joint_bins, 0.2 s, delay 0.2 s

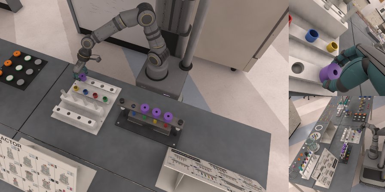R joints 104 14 47 109 21 34 -52, 334 -355 44, 0 1 -100, 91 -41 -1, 32, tips 13 13 105, 20 58 106, 6 58 106. Torso joints 377. Base. Camera 830 205 990, -47 -17 -86, -38 93 2

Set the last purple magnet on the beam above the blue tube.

129 96 130 132 153 148 119 54 128 128 128 128 128 128 128 128 128 128 128 128 128
